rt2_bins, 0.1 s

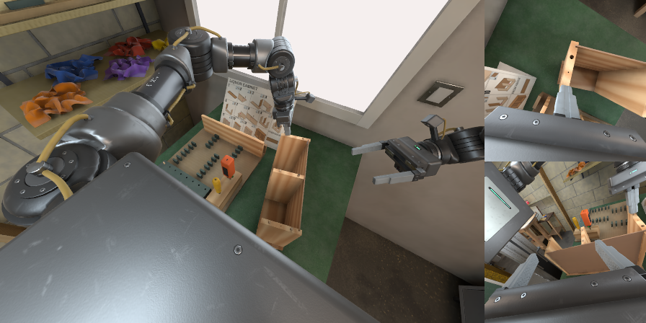R 499 -106 396, -54 77 -34, 84 47 -27, 110. L 609 150 286, 10 -29 -95, -96 -29 -1, 0. Base. Head 34 55. Camera 107 39 762, 47 32 -82, 56 -83 0

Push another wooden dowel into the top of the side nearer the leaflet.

0 128 128 128 128 128 128 1 124 134 133 128 128 128 204 128 128 128 128 128
